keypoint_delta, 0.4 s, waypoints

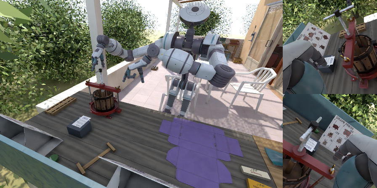R -367 373 1106, -4 100 -5, -38 -6 -92, 84, tips 21 -13 152, 21 129 153, 9 54 93. L -45 388 883, -8 100 -1, 98 8 16, 85, tips 22 14 152, 21 -129 153, 9 -55 93. Base. Camera 743, 2 49 87, 100 -4 0

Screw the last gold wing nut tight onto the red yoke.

done
